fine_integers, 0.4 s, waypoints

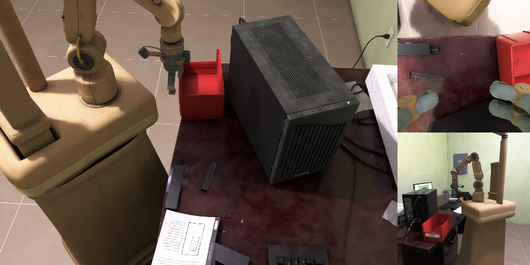R 222 -142 261, 0 1 -100, 74 67 0, 44, tips 0 -30 112, 10 29 109, -10 29 109. Camera -209 -744 958, 41 48 -78, 75 -66 -1
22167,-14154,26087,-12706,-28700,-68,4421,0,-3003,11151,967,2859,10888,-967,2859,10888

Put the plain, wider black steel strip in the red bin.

20018,-17291,22868,-16922,-26454,34,4311,0,-3048,11053,967,2651,10895,-967,2651,10895
